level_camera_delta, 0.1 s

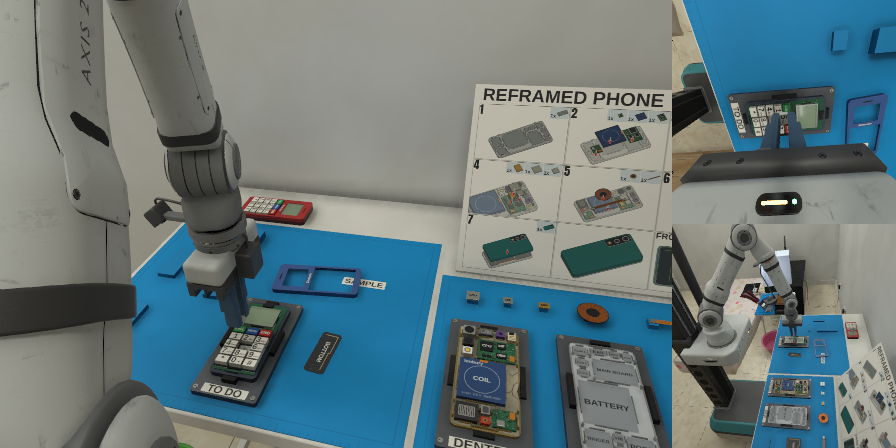R -159 458 503, 0 100 0, 27 0 96, 11. Camera 518, -3 54 84, 100 6 0

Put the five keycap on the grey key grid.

R508506478500499500497
